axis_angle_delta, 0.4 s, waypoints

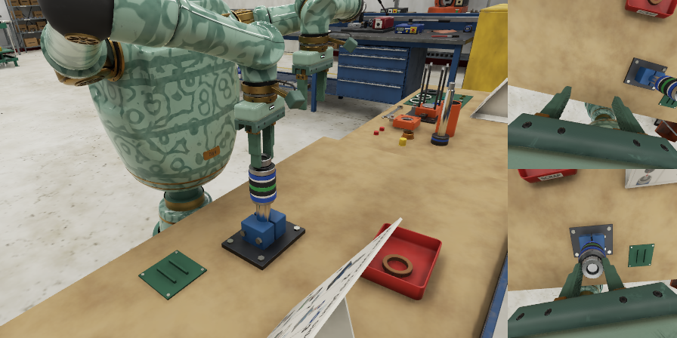R 386 -75 212, 1 -1 -100, 13 -99 1, 36. L 354 165 266, 0 0 -100, 1 -100 0, 75. Base. Camera 787 -565 510, -58 67 -46, 77 64 -4

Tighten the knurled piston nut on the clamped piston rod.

right position: 0.0 0.0 0.0; rotation: 0.00 -0.01 -1.00 46.3; gripper: 0.0
left position: 0.0 0.0 0.0; rotation: -0.50 -0.01 -0.86 0.5
base: 0.0 0.0 0.0
